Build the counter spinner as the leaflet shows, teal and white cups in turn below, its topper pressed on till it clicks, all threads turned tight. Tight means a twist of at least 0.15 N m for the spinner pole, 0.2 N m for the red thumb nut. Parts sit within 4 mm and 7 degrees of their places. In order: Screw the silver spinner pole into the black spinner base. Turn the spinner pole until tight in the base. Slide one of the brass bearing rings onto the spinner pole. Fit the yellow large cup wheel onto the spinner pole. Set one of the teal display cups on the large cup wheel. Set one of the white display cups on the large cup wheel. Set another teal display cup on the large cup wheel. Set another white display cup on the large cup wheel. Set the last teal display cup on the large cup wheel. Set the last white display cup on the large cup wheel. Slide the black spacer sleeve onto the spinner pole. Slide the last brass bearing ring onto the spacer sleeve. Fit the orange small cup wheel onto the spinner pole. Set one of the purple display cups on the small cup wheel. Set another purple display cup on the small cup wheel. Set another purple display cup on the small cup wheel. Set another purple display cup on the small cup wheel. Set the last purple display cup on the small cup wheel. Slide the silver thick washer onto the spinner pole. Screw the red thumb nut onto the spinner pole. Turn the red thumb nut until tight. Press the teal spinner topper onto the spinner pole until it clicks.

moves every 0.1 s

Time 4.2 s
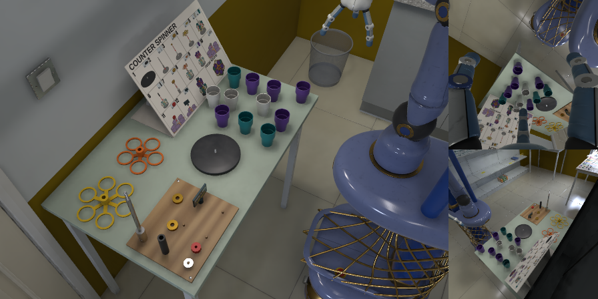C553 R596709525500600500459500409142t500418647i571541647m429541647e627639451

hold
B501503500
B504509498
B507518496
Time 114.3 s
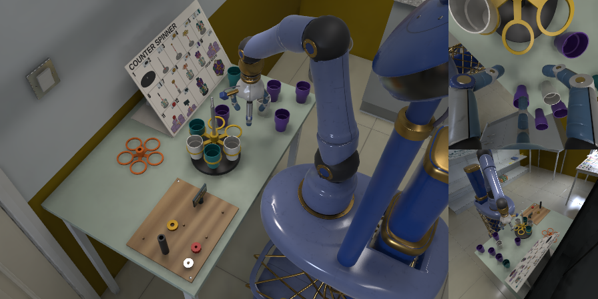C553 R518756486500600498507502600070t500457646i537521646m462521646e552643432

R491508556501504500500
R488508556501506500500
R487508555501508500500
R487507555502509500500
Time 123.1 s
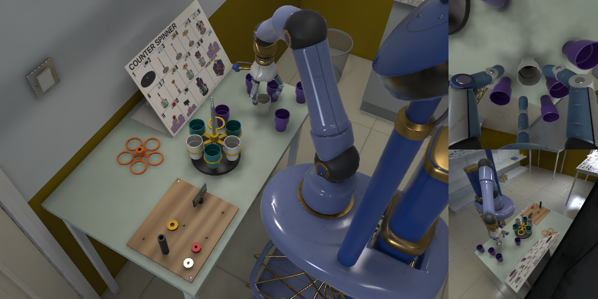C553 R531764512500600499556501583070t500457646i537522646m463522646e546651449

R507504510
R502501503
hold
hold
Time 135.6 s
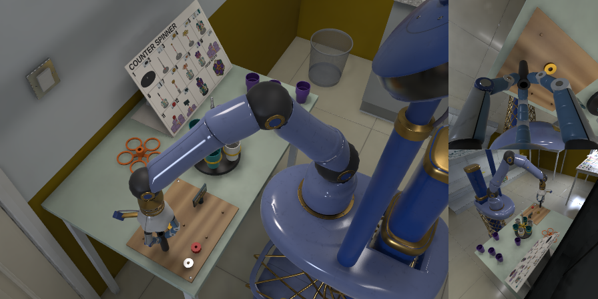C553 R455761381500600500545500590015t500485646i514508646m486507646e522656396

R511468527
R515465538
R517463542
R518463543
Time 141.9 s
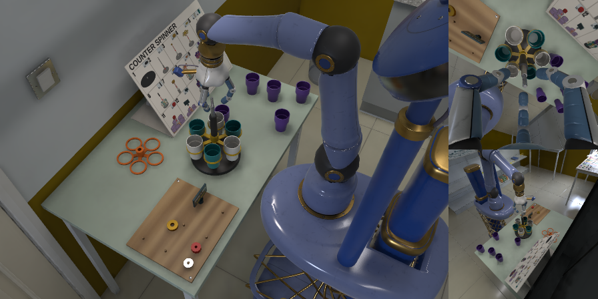C553 R490722466497600502545500590049t500468646i528516646m472517646e556640418

R496488492500497500500
R492505484500495499500
R487518476500492499500
R482528468500490499500
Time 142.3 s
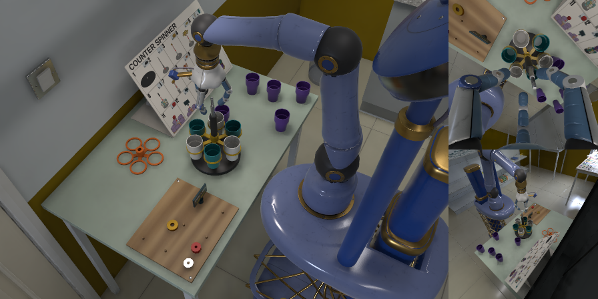C553 R487722460497600502538500592049t500467646i528516646m472516646e556640417

R480532463500488499500
R479533461499487499500
R478533461499487499500
R478534461499487499500
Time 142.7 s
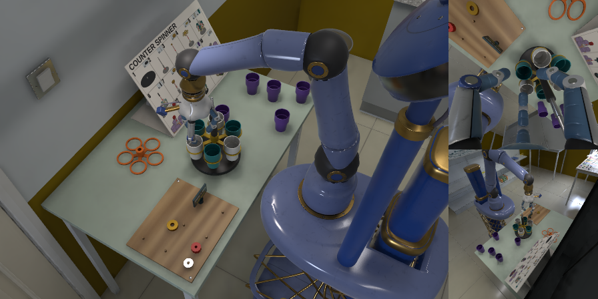C553 R478736444500600501521499598049t500467646i528516646m472516646e548642416

R478534460499486500500
R479534460499486500500
R480534461499487500500
R481535460499488501500
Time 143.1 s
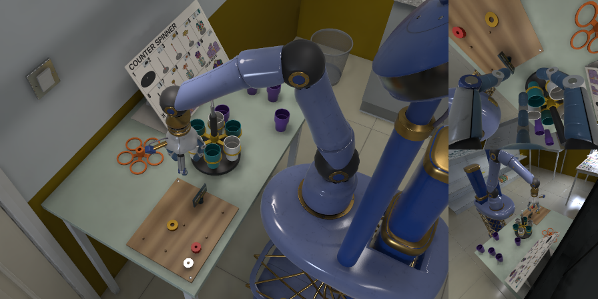C553 R469750428501600500501500600049t500467646i528516646m472516646e537645414

R482536460499488501500
R484537461500488501500e472515486
R485537462500489501500
R487537463500491501500
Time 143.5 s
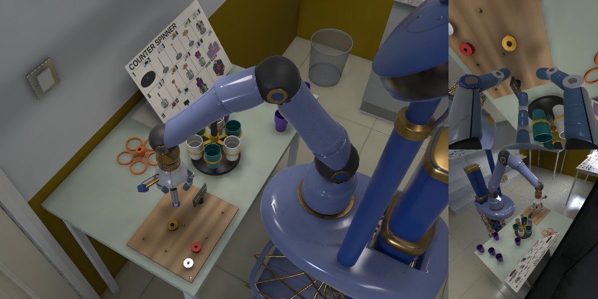C553 R462766411501600500485500599049t500467646i528516646m472516646e525652409

R489535466499492501500
R491528474499493501500
R494519482500495501500
R497510491
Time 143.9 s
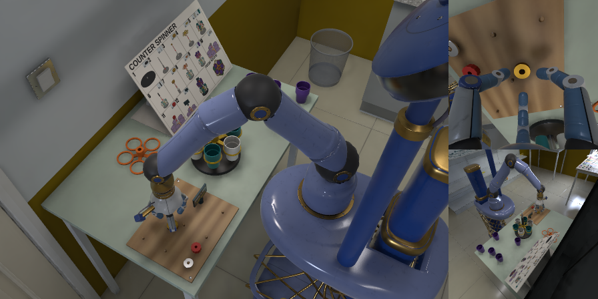C553 R458778400501600500475500597049t500467646i528516646m472516646e516658404

hold
R500500500
hold
hold
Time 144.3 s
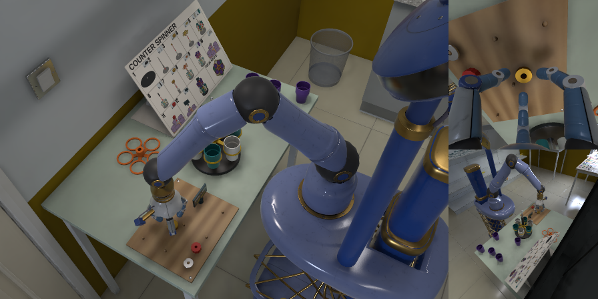C553 R458779399500600500475500597049t500467646i528516646m472516646e516659403

hold
R501508502
R502515503
R501516503
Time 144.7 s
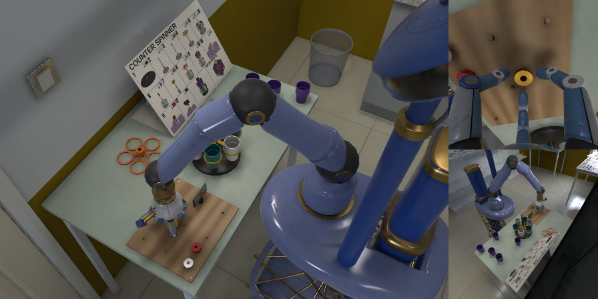C553 R459783400500600500475500597049t500467646i528516646m472516646e514660404

R500511502
R500505500
R500502500
hold
hold
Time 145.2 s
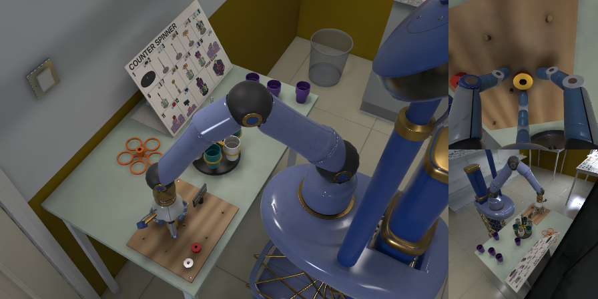C553 R459785400500600500475500597049t500467646i528516646m472516646e513662403

R500501500
R500502500m499501501
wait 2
R500501500t500504501i497498501m504498501
R500500500
Rt500504500i496498500m504498500
R500500500t500506500i495497500m505497500
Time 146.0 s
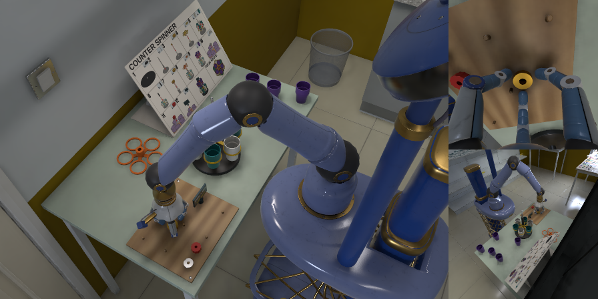C553 R459785400500600500475500597043t500471647i526515647m474515647e513662403

Rt500506500i495497500m505497500
Rt500505500i495497500m505497500
Rt500506500i495497500m505497500
Rt500506500i495497500m505497500
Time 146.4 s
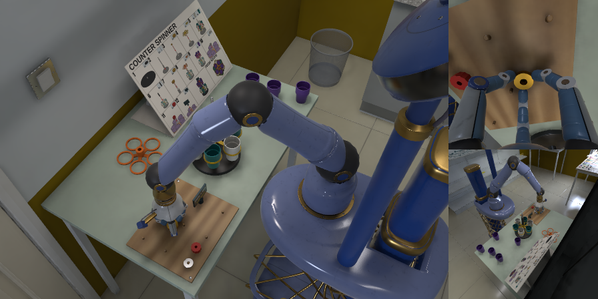C553 R459785400500600500475500597031t500477647i521512647m479512647e513662403

Rt500501500i499500500m505497500
Rt500504498i494497497m506497497
Rt500510495i487492493m513493493
Rt500516492i480488489m519490489
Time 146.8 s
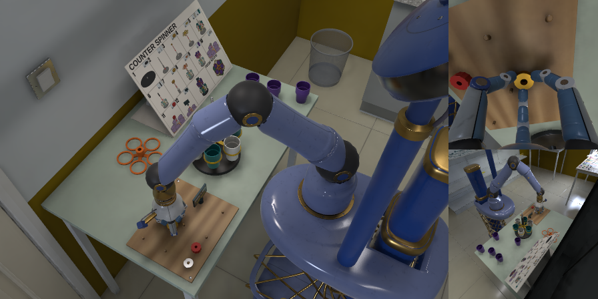C553 R459785400500600500475500597027t500479647i519511647m481510646e513662404

Rt500514494i483490491m516491492
Rt500513494
R501498500
R502488502m515492492
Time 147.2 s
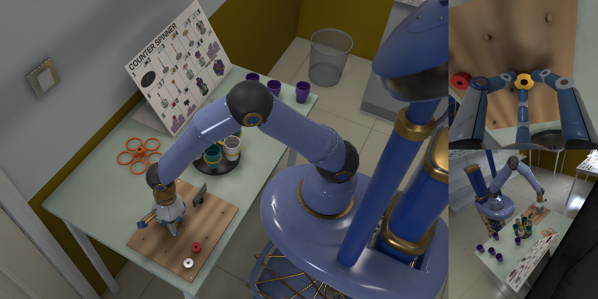C553 R459784400500600500475500597027t500480646i519511647m482510646e513661404

R504477507
R509466517
R514461526500501500500
R517458532i482489490m516492492
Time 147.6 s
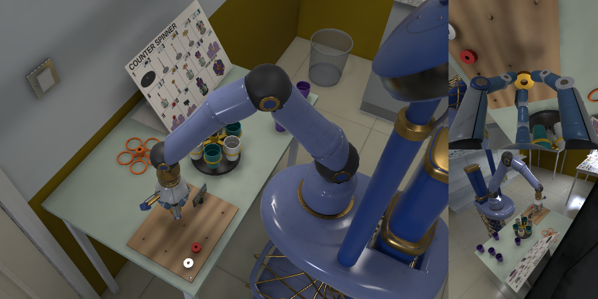C553 R463770408499600500475500597027t500480646i519511647m482510646e522654407

R519457534500501499500t500514494i480488489m518491491
R519457535500501499500
R520457535500502499500
R520457535t500514493
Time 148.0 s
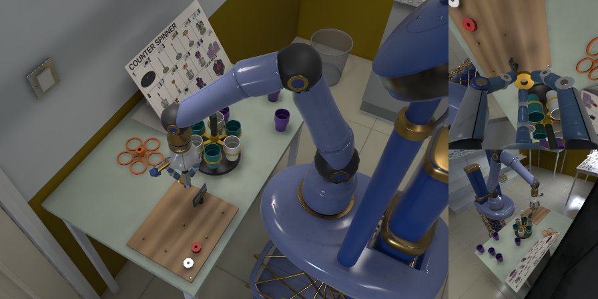C553 R471752422499600499477500597026t500480646i519511646m482510646e537645412

R519457534500501499500
R519456535
R519457535501501499500
R519457536
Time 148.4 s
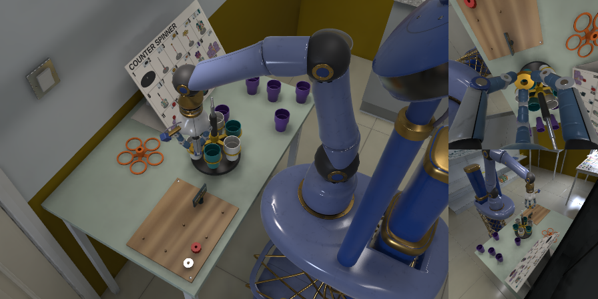C553 R479734436499600500478500598026t500480646i519511646m482510646e550641415

R519458537500501499500
R518460539
R517463541
R515469544501498499500
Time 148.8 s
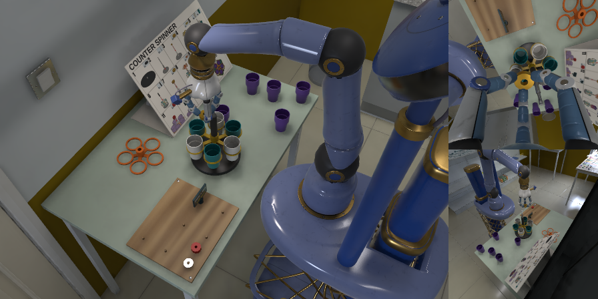C553 R486718453499600499479501598026t500480646i519511646m482510646e558640416

R512475544501497499500
R509483537500497499500
R506489527500498500500
R503495514
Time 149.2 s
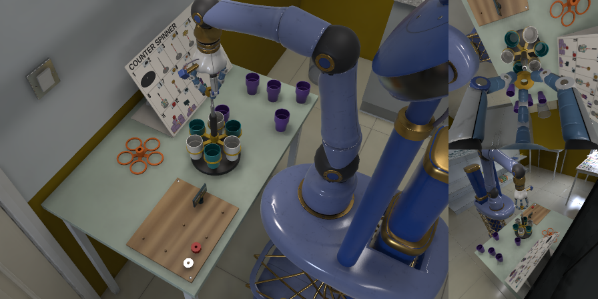C553 R490712466499600499475501597026t500480646i519511646m482510646e556640419

R501498505501499500500
R500500501
hold
hold
hold
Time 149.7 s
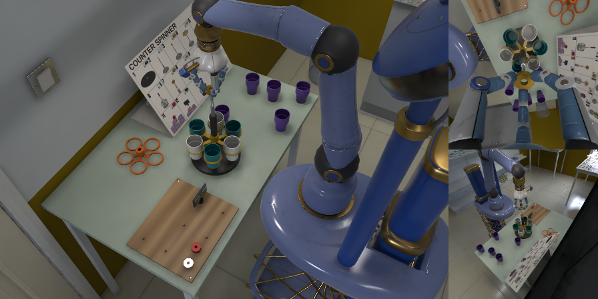C553 R490712467500600500474500597026t500480646i519511646m482510646e555640419

R500509499
R500518498
R500523498
R500523499
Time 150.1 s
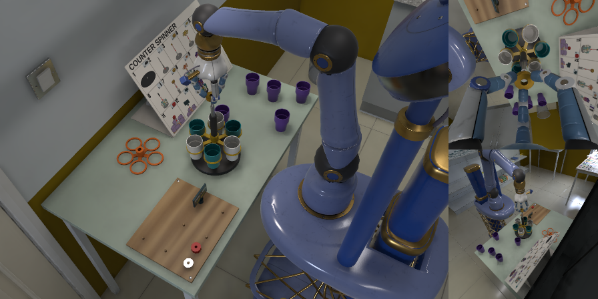C553 R490719466500600500474500597026t500480646i519511646m482510646e555640419

R500522500
R500520500
R500514500
R500507500
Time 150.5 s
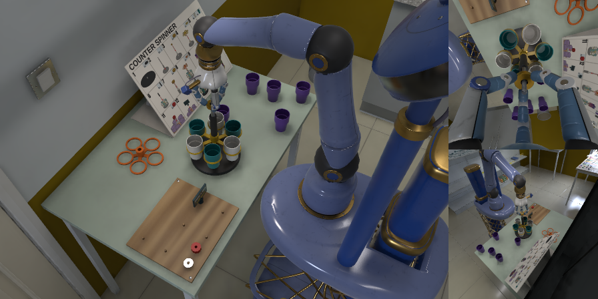C553 R490727466500600500474500597026t500480646i519511646m482510646e553641420

R500503500
hold
hold
hold
R500507500
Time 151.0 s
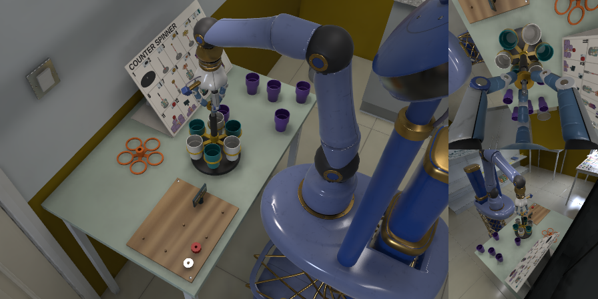C553 R490727466500600500474500597026t500480646i519511646m482510646e553641420

R500515500t501513494i480487488m519492490
R500519499
R499517499
R499513500
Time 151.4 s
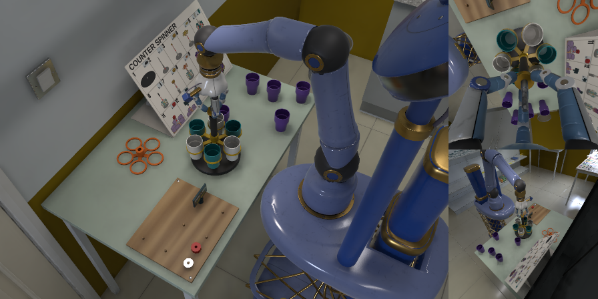C553 R490734466500600500474500597026t500480646i519511646m482511646e551641421

R499509500
R500505499
hold
hold
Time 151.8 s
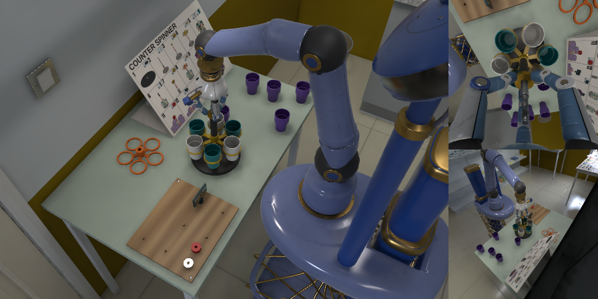C553 R490737466500600500474500597026t500480646i519511646m482511646e550642421

Rt501510496i485491492m514493493
R499499500t500503499i495497498m505498498
Rt500499500i501500500m499500500
R499498500t500499500i501500500m499501500
R500490499t500498500i502500500m499501500
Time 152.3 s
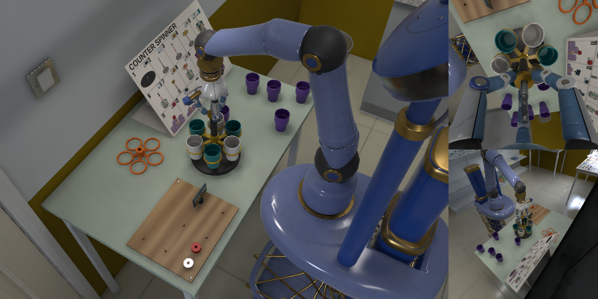C553 R490736466500600500474500597030t500478646i521512647m480512647e550642421

R500479499t500498500i502501500m499501500
R501467500t500494500i505503500m496503500
R500461501t500492500i505503500m494503500
R498465501i504503500
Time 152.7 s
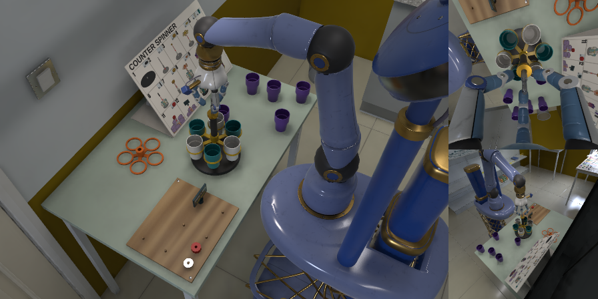C553 R490724466499600500474500597039t500473646i525514647m477514647e554641420

R494474502500501499500
R482491505500502499500
R470507507
R461524506
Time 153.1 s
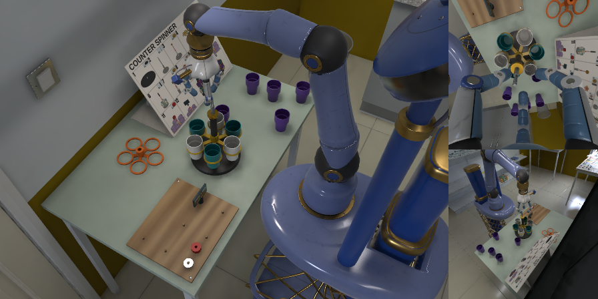C553 R483719468500600500476500597045t500469646i527516647m474515647e548642421

R458535504
R457541502500499501500
R458542500500497501500
R459543499500496501500
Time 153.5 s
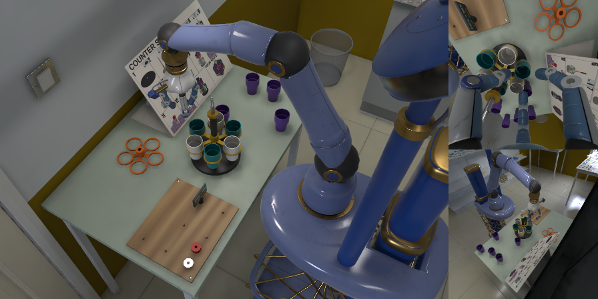C553 R466735469501600499474501597045t500469646i527516647m474515647e531650427

R459544498500496501500
R459544498501497501500
R458543498501497502500
R458543498500496502500
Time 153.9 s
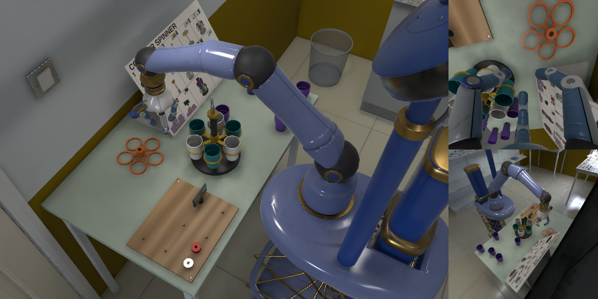C553 R448753468501600500469501595045t500469646i527516647m474515647e514663431

R458543498500496501500
R459541498500497501500
R461539498501497502500
R470531499501497502500
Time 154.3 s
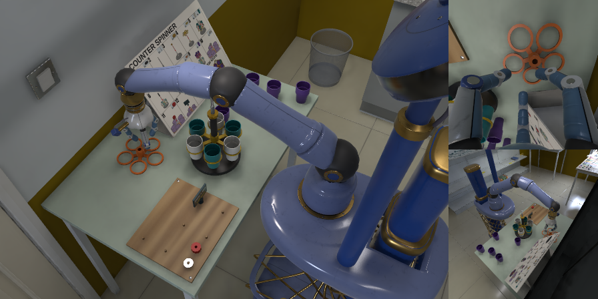C553 R431770468501600499465501594045t500469646i527516647m474515647e500682434

R478523500
R488511500
R496504500
hold
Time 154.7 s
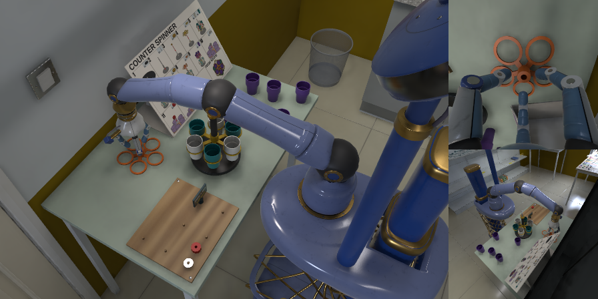C553 R425776468500600500463500593045t500469646i527516647m474515647e496690435

hold
R501507504t500502500i497498500m502499500
R502514506t500504500i496497500m504498500
R502517504t500504500i496497500
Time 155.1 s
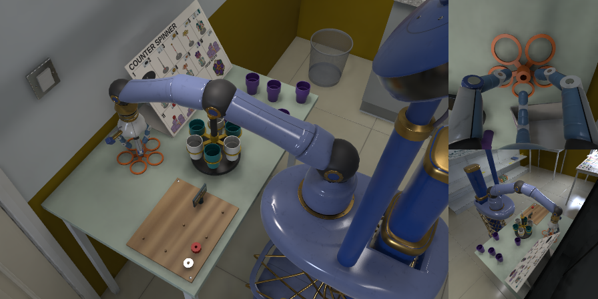C553 R426779469500600500463500593042t500471646i525514647m475514647e496691436

R500515501t500504500i495497500m504498500
R500510500t500504500i495498500m504498500
Rt500504500i495498500m504498500
Rt500504500i495497500m504497500
